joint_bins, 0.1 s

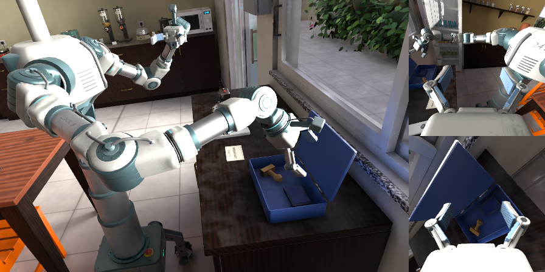R joints 65 47 -57 77 -125 66 69, 693 -366 166, 60 0 -80, -56 -72 -41, 96. L joints 38 37 -7 115 -47 82 -33, 353 131 412, -29 -96 -7, -96 28 9, 96. Torso joints 468. Camera 425 -899 582, 2 87 -50, 99 -9 -12

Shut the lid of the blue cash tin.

131 125 131 122 128 130 137 255 128 128 128 128 128 128 128 255 128
